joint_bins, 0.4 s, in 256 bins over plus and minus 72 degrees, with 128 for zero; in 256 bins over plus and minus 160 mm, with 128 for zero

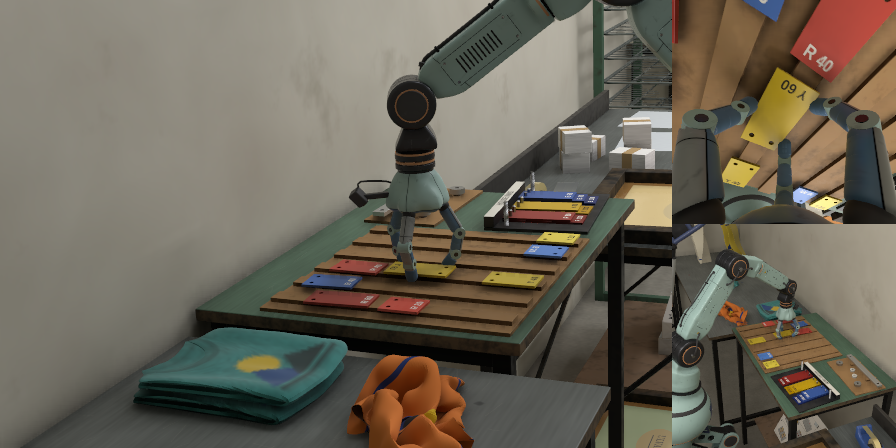R joints -21 22 93 -5 55 111, 469 180 26, -1 0 -100, 4 -100 0, 64, tips 0 -42 147, 34 21 146, -33 20 146. Torso joints 130. Base. Camera -177 1688 559, 45 -85 -27, -89 -45 -7

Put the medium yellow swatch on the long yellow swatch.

131 120 126 129 137 109 89 128 128 128 129 128 129 127 127 128 128 128 128 128
